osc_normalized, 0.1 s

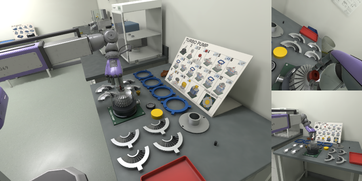R 640 -192 154, 2 0 -100, -47 -88 -1, 21, tips 14 29 122, 24 65 123, 6 65 122, -8 28 66, -17 31 57. Base. Camera 401 -760 516, 41 73 -54, 83 -54 -11

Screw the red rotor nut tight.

[0.000, 0.000, 0.000, 0.001, 0.007, -0.063, 0.54, 0.000, 0.000, 0.000, 0.000, 0.000, 0.000, 0.000, 0.000, 0.000, 0.000, 0.000, 0.000, 0.000, 0.000, 0.000, 0.000, 0.000, 0.000]
